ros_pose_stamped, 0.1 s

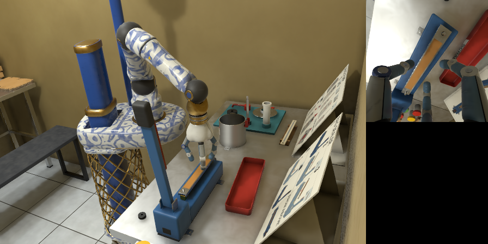R 348 -390 927, 0 -1 -100, 94 -33 0, 59, tips 0 -38 146, 33 19 146, -32 19 146. Base. Camera 476 -1286 1533, -17 88 -45, 98 15 -10
pose: {position: {x: 0.3484, y: -0.3903, z: 0.9266}, orientation: {x: 0.815, y: 0.580, z: -0.001, w: 0.003}}
gripper: {position: 0.0594}
thumb: {thumb_x: 0.0000, thumb_y: -0.0379, thumb_z: 0.1462}
index: {index_x: 0.0325, index_y: 0.0190, index_z: 0.1462}
middle: {middle_x: -0.0325, middle_y: 0.0186, middle_z: 0.1465}
base: {forward: 0.0000, left: 0.0000, turn_left: 0.000}

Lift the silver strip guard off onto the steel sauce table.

pose: {position: {x: 0.3423, y: -0.4100, z: 0.9104}, orientation: {x: 0.815, y: 0.580, z: -0.001, w: 0.004}}
gripper: {position: 0.0595}
thumb: {thumb_x: 0.0000, thumb_y: -0.0380, thumb_z: 0.1462}
index: {index_x: 0.0326, index_y: 0.0192, index_z: 0.1462}
middle: {middle_x: -0.0323, middle_y: 0.0181, middle_z: 0.1464}
base: {forward: 0.0002, left: 0.0000, turn_left: 0.000}
